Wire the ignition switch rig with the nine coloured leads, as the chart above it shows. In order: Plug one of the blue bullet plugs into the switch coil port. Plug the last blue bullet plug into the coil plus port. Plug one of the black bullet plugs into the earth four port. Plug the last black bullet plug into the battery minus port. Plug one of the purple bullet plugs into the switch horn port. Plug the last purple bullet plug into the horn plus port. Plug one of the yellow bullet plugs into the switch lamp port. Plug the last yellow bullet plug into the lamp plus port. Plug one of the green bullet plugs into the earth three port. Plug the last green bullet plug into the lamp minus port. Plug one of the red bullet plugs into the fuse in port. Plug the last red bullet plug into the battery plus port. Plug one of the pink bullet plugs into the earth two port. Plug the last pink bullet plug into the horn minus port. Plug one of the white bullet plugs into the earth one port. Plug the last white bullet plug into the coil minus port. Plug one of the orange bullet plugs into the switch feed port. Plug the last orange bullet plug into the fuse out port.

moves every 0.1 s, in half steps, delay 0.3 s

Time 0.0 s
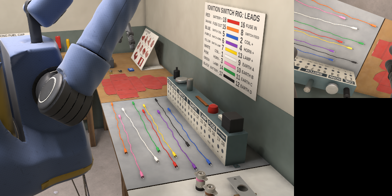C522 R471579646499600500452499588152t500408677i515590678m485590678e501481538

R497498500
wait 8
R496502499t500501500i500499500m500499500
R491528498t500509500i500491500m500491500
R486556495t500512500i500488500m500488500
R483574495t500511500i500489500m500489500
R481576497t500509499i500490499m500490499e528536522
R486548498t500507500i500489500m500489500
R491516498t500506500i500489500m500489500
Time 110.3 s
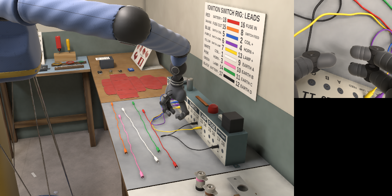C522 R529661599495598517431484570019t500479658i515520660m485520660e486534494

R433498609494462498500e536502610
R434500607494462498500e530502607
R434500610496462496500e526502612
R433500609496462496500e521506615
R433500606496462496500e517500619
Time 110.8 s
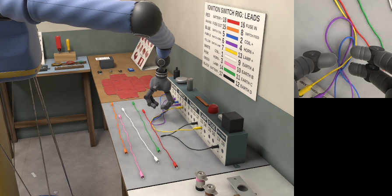C522 R512661627493599509410490543018t500479659i515520660m485520660e496533519

R433500609497462495500
R433500609495462493500
R435502606497464495500
R437508601497464495500
R443526588497468495500e488518610
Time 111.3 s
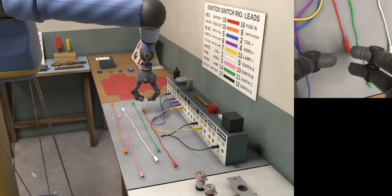C522 R495662655495600503401495509018t500479659i515520660m485520660e501533551

R451542574500472494500e485524599
R462546552501478496500
R475538531500486497500
R488520513
R495506506501498499500
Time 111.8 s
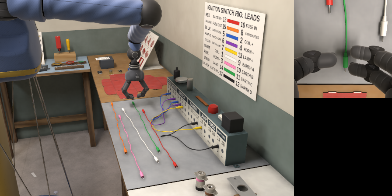C522 R481669678499600500402499480018t500479659i515520660m485520660e499536581

hold
hold
R499514499500504500500
R499528499500506500500
R499534499
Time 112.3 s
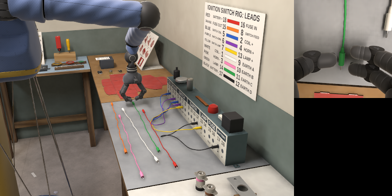C522 R479673681500600500403500475018t500479659i515520660m485520660e498540587

R499526501t500504500i500496500m500496500
R499516501500500500500t500505500m500495500
Ri500496500m500495500
Rt500504500i500495500m500495500
Rt500503500m500495500
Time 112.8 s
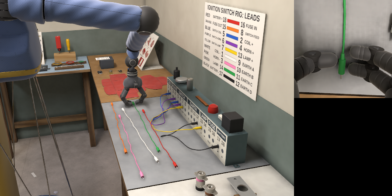C522 R479680681500600500402500478015t500481659i515519660m485518660e497544587

Rt500503500i500496500m500495500
Rt500498500i500495501m500500499
Rm500501500
Ri500495500
Ri500494500
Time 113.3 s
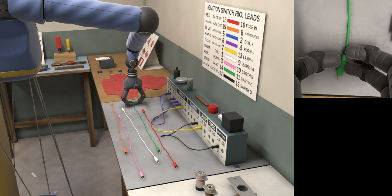C522 R479681681500600500402500478004t500486659i515513660m485512661e497545587

Ri500494500
Ri500495500
Rt500507497i500496497m500494498
Rt500512494i500494495m500490495
R497494500t500510495i500496496m500492496
